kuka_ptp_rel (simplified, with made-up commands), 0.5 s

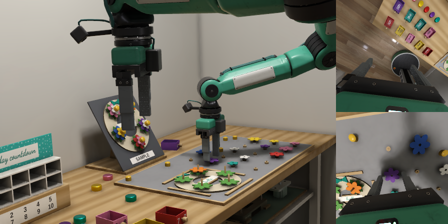R joints -2 34 -20 89 32 -76 36, 428 -384 39, 0 0 -100, -34 -94 0, 55. L joints 30 63 -44 116 64 -91 43, 467 362 310, 0 0 -100, 0 -100 0, 110. Torso joints 945. Base. Camera 236 1246 483, 19 -96 -18, -98 -19 -4

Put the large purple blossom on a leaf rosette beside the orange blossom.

R: PTP_REL {A1 0.42, A2 -0.48, A3 -0.50, A4 -1.44, A5 -0.29, A6 0.57, A7 -0.58}
